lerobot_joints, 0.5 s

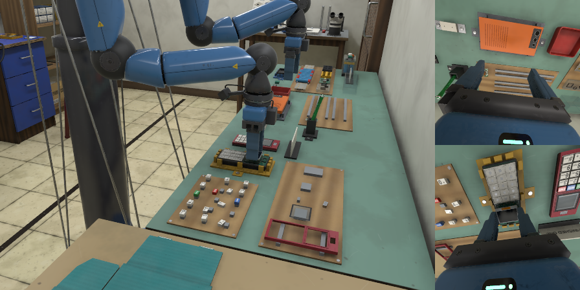R joints -25 1 95 0 -95 22, 408 -65 43, 1 0 -100, -5 100 -1, 43. L joints 27 4 109 0 -112 -27, 407 383 137, 0 0 -100, 0 100 0, 94. Torso joints 775. Base. Camera 608 -871 440, -31 85 -42, 93 35 2
{"right_j1.pos": -24.9, "right_j2.pos": 0.6, "right_j3.pos": 95.0, "right_j4.pos": -0.4, "right_j5.pos": -95.4, "right_j6.pos": 22.0, "right_grip.pos": 45, "left_j1.pos": 27.0, "left_j2.pos": 3.6, "left_j3.pos": 108.5, "left_j4.pos": 0.0, "left_j5.pos": -112.1, "left_j6.pos": -27.1, "left_grip.pos": 100, "t1.pos": 774.6, "forward.pos": 0.0, "left.pos": 0.0, "turn_left.pos": 0.0}

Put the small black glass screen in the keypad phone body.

{"right_j1.pos": -25.3, "right_j2.pos": 0.4, "right_j3.pos": 94.5, "right_j4.pos": -0.3, "right_j5.pos": -94.7, "right_j6.pos": 22.3, "right_grip.pos": 35, "left_j1.pos": 27.0, "left_j2.pos": 3.6, "left_j3.pos": 108.5, "left_j4.pos": 0.0, "left_j5.pos": -112.1, "left_j6.pos": -27.1, "left_grip.pos": 100, "t1.pos": 774.5, "forward.pos": 0.0, "left.pos": -0.1, "turn_left.pos": 0.0}
